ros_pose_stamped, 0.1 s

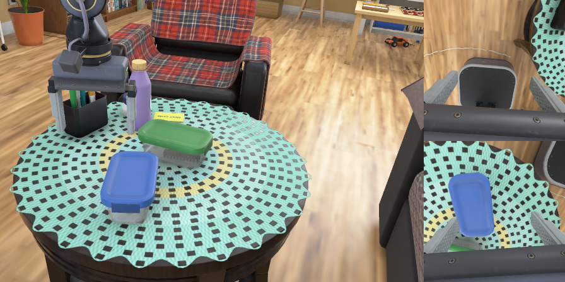R 330 -465 185, -1 0 -100, -39 92 0, 110. L 445 -26 280, 0 0 -100, 0 -100 0, 110. Camera -182 -844 522, 82 26 -50, 34 -94 7
right_pose: {position: {x: 0.3299, y: -0.4648, z: 0.1851}, orientation: {x: 0.199, y: -0.980, z: 0.000, w: 0.004}}
right_gripper: {position: 0.1099}
left_pose: {position: {x: 0.4449, y: -0.0259, z: 0.2798}, orientation: {x: -1.000, y: 0.000, z: 0.001, w: 0.001}}
left_gripper: {position: 0.1100}

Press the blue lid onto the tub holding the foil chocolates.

finished: true
